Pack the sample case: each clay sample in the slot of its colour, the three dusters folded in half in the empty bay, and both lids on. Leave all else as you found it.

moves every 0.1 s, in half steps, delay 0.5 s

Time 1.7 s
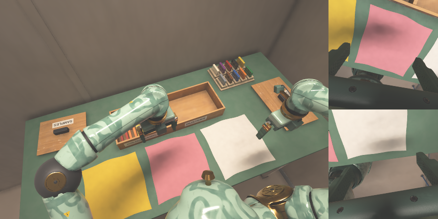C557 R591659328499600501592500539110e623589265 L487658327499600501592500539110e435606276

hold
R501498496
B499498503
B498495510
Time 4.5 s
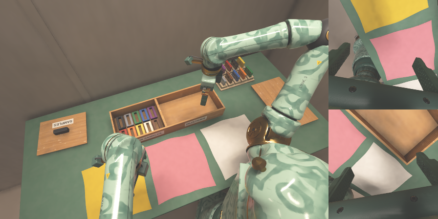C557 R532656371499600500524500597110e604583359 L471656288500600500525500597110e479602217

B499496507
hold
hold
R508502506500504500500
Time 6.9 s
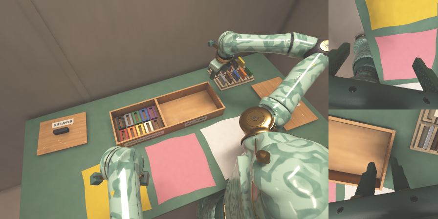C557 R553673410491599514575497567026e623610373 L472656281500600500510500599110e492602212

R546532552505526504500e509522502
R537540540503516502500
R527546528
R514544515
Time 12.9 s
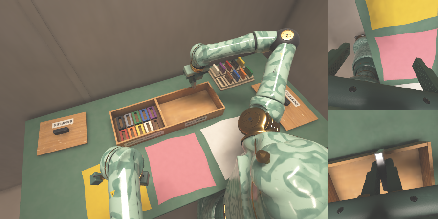C557 R524684412493597523595499532012e598612392 L472656281500600500510500599110e492602212

R442500474e418660509 Le500500500
R433502473502500501500
R419496467
R413494460e398538476
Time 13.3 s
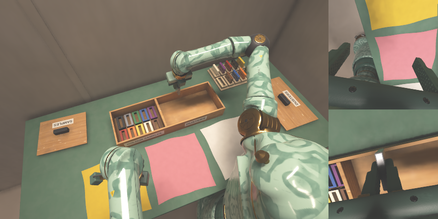C557 R505684403493597523595499532012e581624400 L471656281500600500510500599110e492602212

R406494455503498502500e402506474
R402496454e403490470
R402496454e406484465
R403496456e410478460
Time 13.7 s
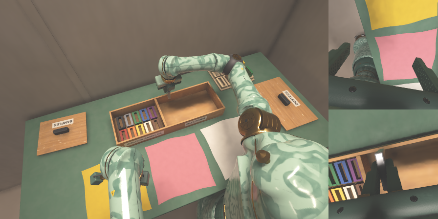C557 R493684398493597522595500532012e564652402 L472656282500600500511500599110e492602212

R403496456e413480453
R405500457
R413508460
R435530469
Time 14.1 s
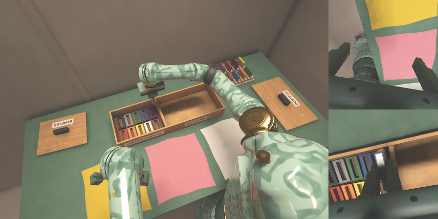C557 R473684389493597523595500532012e542656396 L472656281500600500510500599110e492602212

R460550483
R482556494
R494550501
R502538501
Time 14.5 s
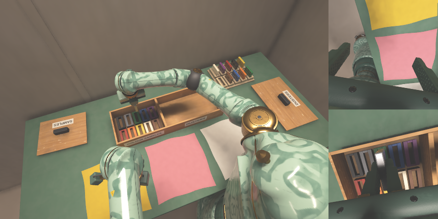C557 R453684379493597523595499532012e523653385 L472656281500600500510500599110e492601212

R502524501
R500512500
hold
hold
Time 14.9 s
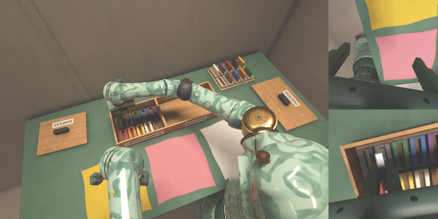C557 R443694374493597523595499532012e515658377 L471656282500600500511500599110e492602212

hold
hold
hold
R503496500
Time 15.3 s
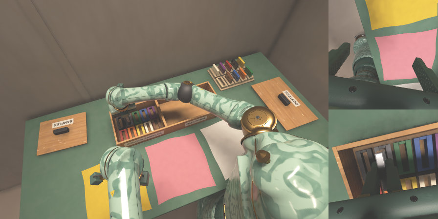C557 R443700375492597523595500533012e516661377 L472656281500600500510500599110e492602212

hold
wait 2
R501502498
R502504497
R502506497
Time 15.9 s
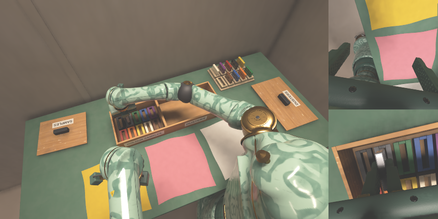C557 R443700375492597523595500533012e517661377 L471656281500600500510500599110e492602212

R501506498
R501508498
R501508498
R503510500
R503512500
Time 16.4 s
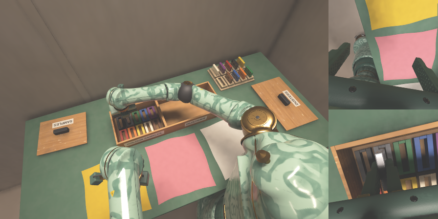C557 R443701374492597523595500533012e517661377 L471656281500600500510500599110e492602212

R500514500
R500516500
R501514498
R501512498
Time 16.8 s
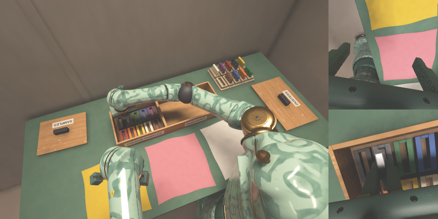C557 R443703374492597523595500533012e517662377 L471656281500600500510500599110e492602212

R503510500
R502508501
hold
hold
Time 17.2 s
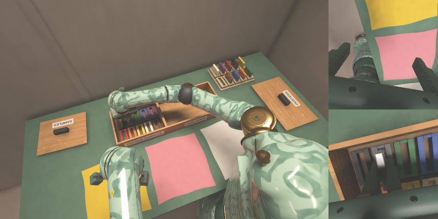C557 R443706374492597523595500533012e517664376 L471656281500600500510500599110e492602212

R501498498
hold
R501498498500500500507
hold
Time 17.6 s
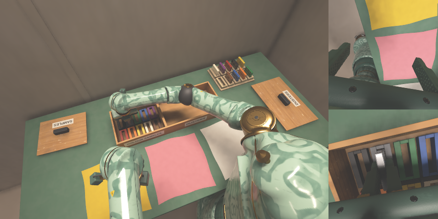C557 R443709374492597524595500533012e518665376 L472656282500600500510500599110e492602212

hold
hold
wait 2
R502486501
R502472501
